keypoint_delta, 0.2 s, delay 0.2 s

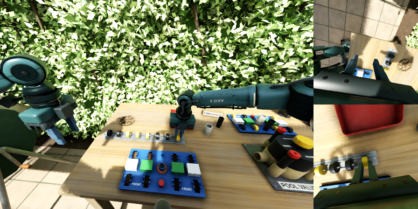R 111 416 373, -5 100 2, 100 5 -8, 15. L -295 268 242, 0 100 -1, 8 1 100, 45. Base. Camera 460, 0 53 85, 100 0 0

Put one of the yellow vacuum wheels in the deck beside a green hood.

R497459492516500499487499501 L500500500 B500500500
